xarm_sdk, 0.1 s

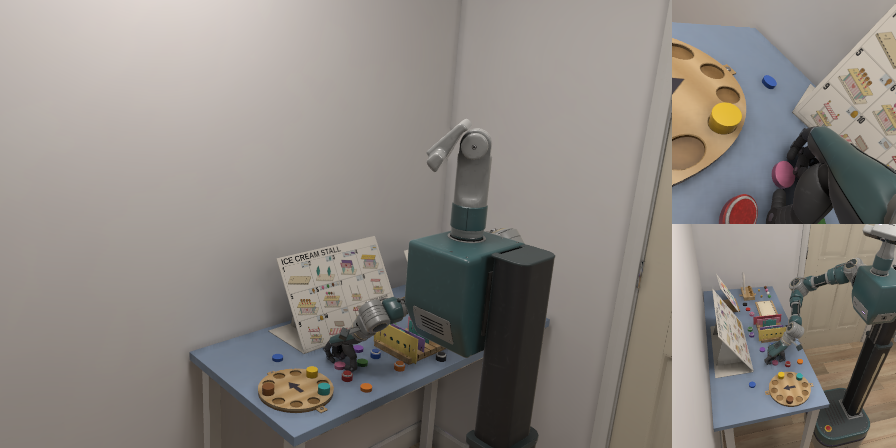R 486 -40 0, 0 -1 -100, 99 12 0, 26, tips 16 19 106, 16 75 108, 6 43 75, -10 40 67, -21 39 60. Base. Camera -730 1030 910, 73 -62 -28, -64 -77 4
arm.set_servo_cartesian([486.1, -40.0, -0.4, -180.0, 0.3, 96.8])
arm.set_gripper_position(228)
arm.move_thumb(16.1, 18.5, 106.5)
arm.move_index(16.2, 75.1, 107.5)
arm.move_middle(6.3, 43.4, 74.6)
arm.move_ring(-9.6, 40.1, 66.5)
arm.move_little(-21.3, 39.2, 59.8)
base.move(0.0, 0.0, 0.0)

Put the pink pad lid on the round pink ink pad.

arm.set_servo_cartesian([485.9, -39.9, -5.8, -180.1, 0.3, 96.8])
arm.set_gripper_position(150)
arm.move_thumb(17.1, 26.5, 106.5)
arm.move_index(17.2, 67.1, 107.6)
arm.move_middle(6.3, 43.4, 74.9)
arm.move_ring(-9.6, 40.1, 66.6)
arm.move_little(-21.6, 38.5, 60.0)
base.move(0.0, -0.1, 0.0)
